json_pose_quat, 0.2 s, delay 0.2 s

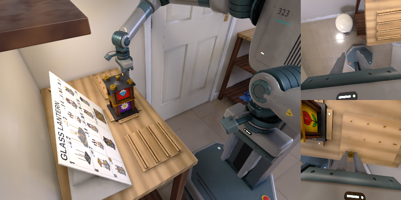R 475 -541 24, 0 0 -100, 7 -100 0, 24. L 407 140 179, 0 0 -100, 6 -100 0, 46. Base. Camera 719 265 630, -33 -67 -66, -90 45 -1
{"right": {"position": [0.475, -0.541, 0.024], "rotation": [0.001, -0.999, -0.035, -0.001], "gripper": 0.024}, "left": {"position": [0.407, 0.140, 0.179], "rotation": [0.002, -0.999, -0.032, 0.001], "gripper": 0.046}, "base": [0.000, 0.000, 0.000]}

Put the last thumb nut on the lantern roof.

{"right": {"position": [0.477, -0.536, 0.070], "rotation": [0.001, -0.999, -0.035, 0.000], "gripper": 0.014}, "left": {"position": [0.407, 0.140, 0.178]}}
